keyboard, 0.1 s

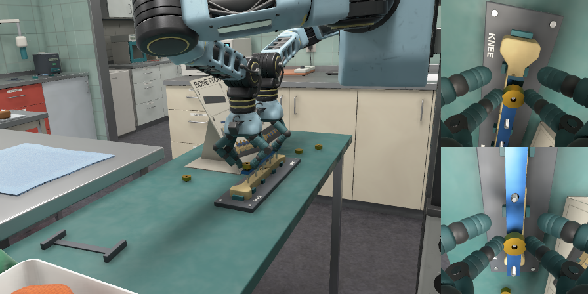R 111 304 980, 0 100 0, -89 0 45, 37, tips 19 -26 111, 19 26 111, -19 17 130, -19 -17 130. L 42 305 846, 0 100 0, -95 0 32, 36, tips 19 26 110, 19 -26 110, -19 -18 130, -19 16 130. Base. Camera 1239, -2 29 96, 100 5 0

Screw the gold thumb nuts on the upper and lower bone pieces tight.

R> a2 w3 e12 L> a3 w4 e12
